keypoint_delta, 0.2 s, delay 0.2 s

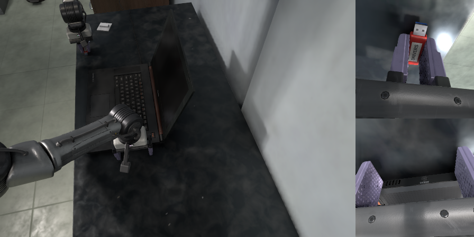R -141 733 385, 0 100 0, -99 0 -17, 94. L -414 736 905, 0 100 0, -97 0 -26, 17. Base. Camera 755, 0 82 58, 100 0 0

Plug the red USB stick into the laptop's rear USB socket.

R500500502503501500494500500 L575483490517500506485501496
